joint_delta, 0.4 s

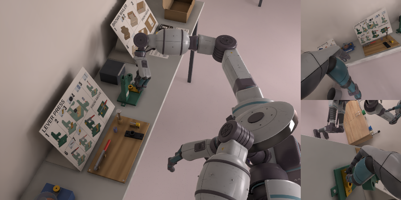R joints 110 82 -70 84 130 -89 -121, 652 -571 47, 36 17 -92, -43 90 0, 12, tips 22 35 153, 24 79 155, 9 56 79. L joints 161 45 -62 141 110 -107 99, 391 88 346, 0 0 -100, -100 0 0, 119, tips 21 14 152, 30 -130 154, 6 -130 154. Torso joints 279. Base. Camera 497 734 1460, 4 -65 -76, -100 -6 -1

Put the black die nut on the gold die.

R481522498525510566526488t501509498i501492498m500500500 L500499500500500500500500 B500500500
